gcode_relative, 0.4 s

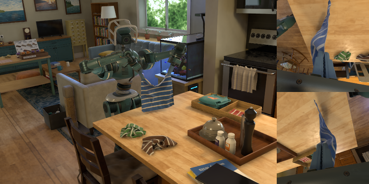R 446 -119 291, 13 46 -88, -96 28 0, 2. L 498 82 289, -12 -46 -88, 96 -28 2, 2. Base. Camera 1956 -1214 843, -77 54 -33, 58 81 -5

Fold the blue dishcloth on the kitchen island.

T1 G91 G1 X26.1 Y-16.5 Z32.2 A1.4 B-0.5 C13.4 S0.4
T2 G91 G1 X-15.3 Y13.6 Z32.6 A-1.6 B0.8 C13.3 S0.0
